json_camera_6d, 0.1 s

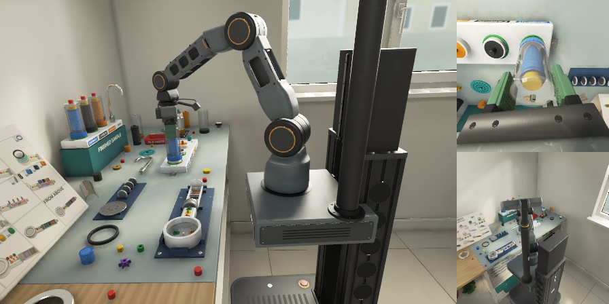R -212 -74 1024, 3 94 34, 17 33 -93, 55. Base. Camera 427, -4 -94 -35
{"arm": {"position": [-0.212, -0.074, 1.024], "rotation": [0.984, -0.091, 0.152, 0.174, 0.330, -0.928], "gripper": 0.055}, "base": [0.000, 0.000, 0.000]}

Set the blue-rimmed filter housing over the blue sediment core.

{"arm": {"position": [-0.211, -0.071, 1.027], "rotation": [0.976, 0.037, -0.216, -0.215, 0.346, -0.913], "gripper": 0.049}, "base": [0.000, 0.000, 0.000]}
